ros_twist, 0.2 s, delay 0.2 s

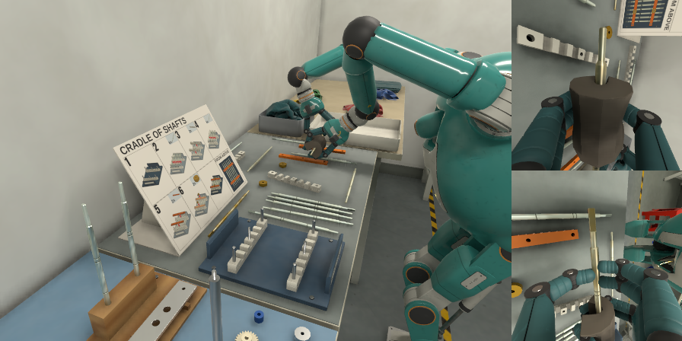R 483 -103 129, -50 3 -87, -87 2 50, 2, tips 0 -11 129, 12 9 130, -12 9 130. L 505 10 109, 70 0 -71, 71 0 70, 12, tips 0 19 146, 12 -10 147, -12 -10 147. Base. Camera 288 1088 554, 33 -84 -43, -93 -37 1

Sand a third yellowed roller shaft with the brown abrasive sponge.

right_twist: {linear: {x: 0.000, y: 0.002, z: 0.000}, angular: {x: 0.02, y: -0.05, z: -0.04}}
right_gripper: {position: 0.000}
right_thumb: {thumb_x: 0.000, thumb_y: 0.000, thumb_z: 0.000}
right_index: {index_x: 0.000, index_y: 0.000, index_z: 0.000}
right_middle: {middle_x: 0.000, middle_y: 0.000, middle_z: 0.000}
left_twist: {linear: {x: -0.006, y: 0.204, z: -0.002}, angular: {x: 0.01, y: 0.09, z: -0.01}}
left_gripper: {position: 0.000}
left_thumb: {thumb_x: 0.000, thumb_y: 0.000, thumb_z: 0.000}
left_index: {index_x: 0.000, index_y: 0.000, index_z: 0.000}
left_middle: {middle_x: 0.000, middle_y: 0.000, middle_z: 0.000}
cmd_vel: {linear: {x: 0.000, y: 0.000}, angular: {z: 0.00}}
